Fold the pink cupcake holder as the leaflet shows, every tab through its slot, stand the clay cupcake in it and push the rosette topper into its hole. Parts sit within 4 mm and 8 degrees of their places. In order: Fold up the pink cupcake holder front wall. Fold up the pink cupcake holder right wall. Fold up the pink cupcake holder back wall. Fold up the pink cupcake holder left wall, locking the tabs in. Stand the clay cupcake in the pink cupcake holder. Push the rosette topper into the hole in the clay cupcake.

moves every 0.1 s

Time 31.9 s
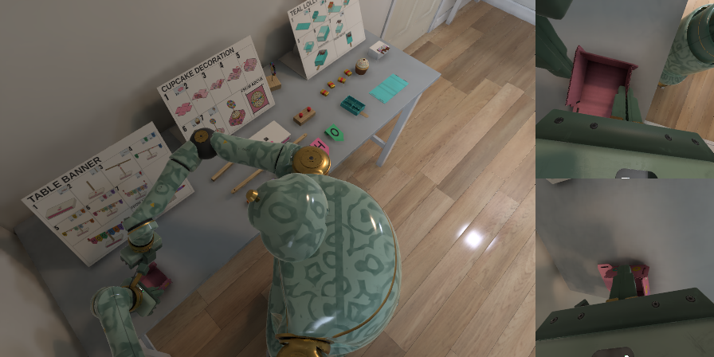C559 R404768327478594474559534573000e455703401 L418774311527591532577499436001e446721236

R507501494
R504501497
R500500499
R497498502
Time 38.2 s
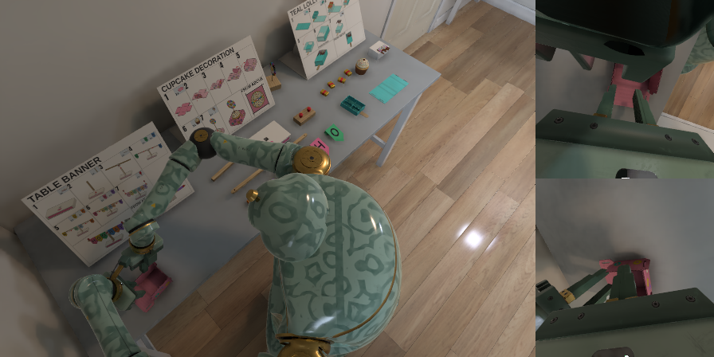C559 R405767326479594473559534573000e455702401 L403770312519595524578500438030e442716247

hold
L501500500
R500503499 L499498498
R500497499 L498494497
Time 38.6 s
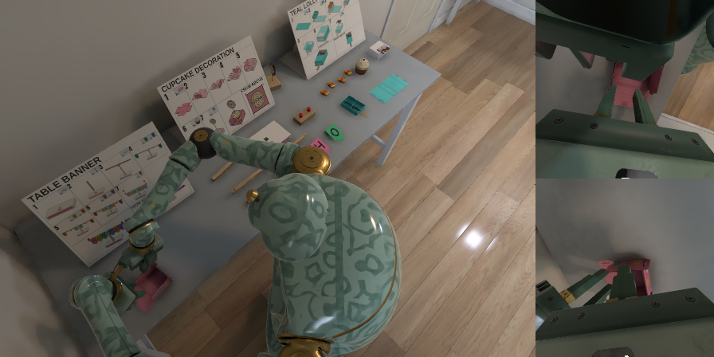C559 R405767326479594473559534573000e455702401 L402770311519595524578500438030e442716247

R500489499 L498488497e499490498
R500477500 L498478496
R501470500 L497470495
R502479500 L498479496
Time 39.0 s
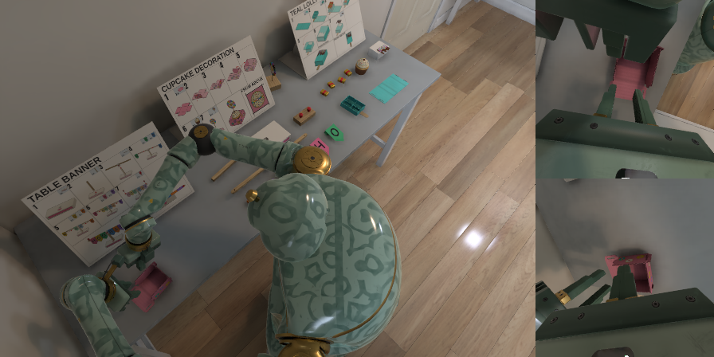C559 R405758326479594474559534573000e455697401 L401761310519595524578500438030e442710246

L499493498
hold
hold
hold
hold
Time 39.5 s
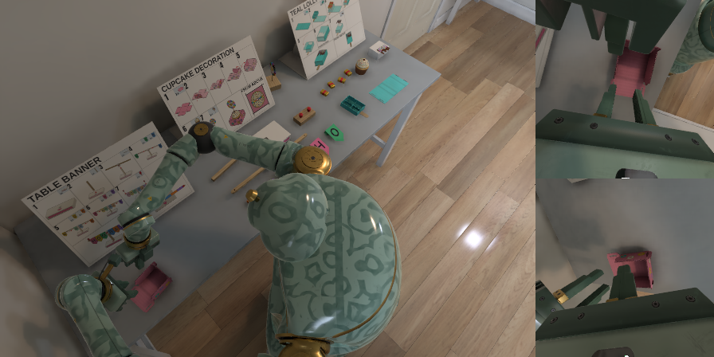C559 R405757326479594474559534573000e455696401 L401759309519595524578500438030e442709246

L501500500
L502500500
hold
hold
hold
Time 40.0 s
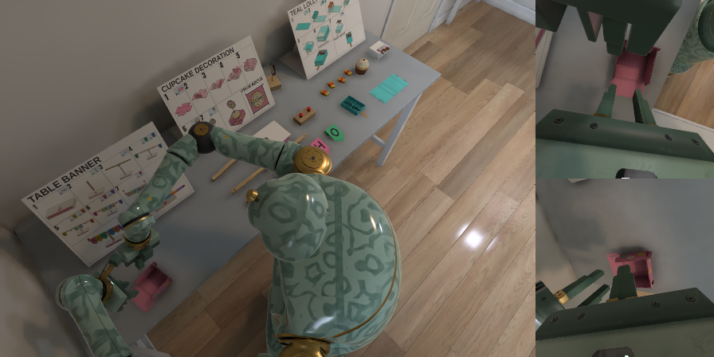C559 R405757326479594474559534573000e455696401 L401759309519595524578500438030e442709245

R500517500500498500500 L497499495495500504500
R501532500500496500500 L494498490490499508500
R501526500 L491499488488499510500
R500511500 L491502487487499510500
